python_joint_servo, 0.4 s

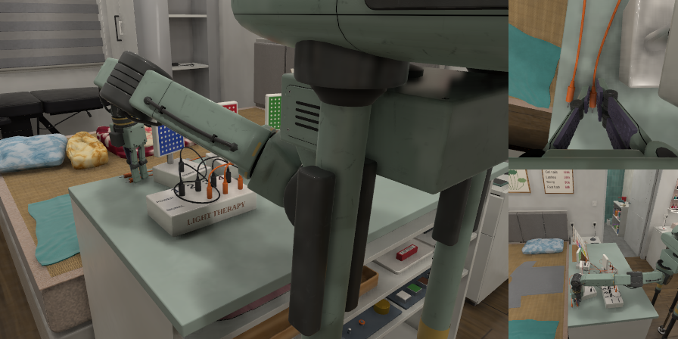R joints -31 113 120 59 49 74 59, 887 34 860, 3 -12 -99, -97 -24 0, 11. Torso joints 617. Base. Camera -124 407 1272, 74 -57 -36, -61 -79 1
arm.servo_j([-0.544, 1.964, 2.094, 1.038, 0.848, 1.298, 1.035])
arm.gripper.move(0.011)
torso.move(0.617)
base.move(0.000, 0.000, 0.000)

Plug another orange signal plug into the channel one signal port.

arm.servo_j([-0.574, 1.965, 2.007, 0.994, 0.863, 1.377, 1.078])
arm.gripper.move(0.000)
